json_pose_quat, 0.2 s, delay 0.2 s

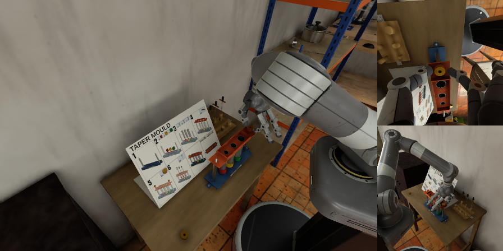R 395 -156 190, -4 11 -99, -88 47 9, 35, tips 0 -30 176, 30 119 161, 0 28 178, -30 120 161. Base. Camera 380 552 822, 30 -65 -69, -91 -41 -1
{"arm": {"position": [0.395, -0.156, 0.190], "rotation": [0.011, -0.513, 0.856, 0.060], "gripper": 0.035, "thumb": [0.000, -0.030, 0.176], "index": [0.030, 0.119, 0.161], "middle": [0.000, 0.028, 0.178], "ring": [-0.030, 0.120, 0.161]}, "base": [0.000, 0.000, 0.000]}

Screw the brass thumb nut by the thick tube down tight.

{"arm": {"position": [0.395, -0.155, 0.191], "rotation": [0.006, -0.831, 0.556, 0.030], "thumb": [0.000, -0.031, 0.175], "index": [0.030, 0.124, 0.158], "ring": [-0.030, 0.124, 0.158]}}
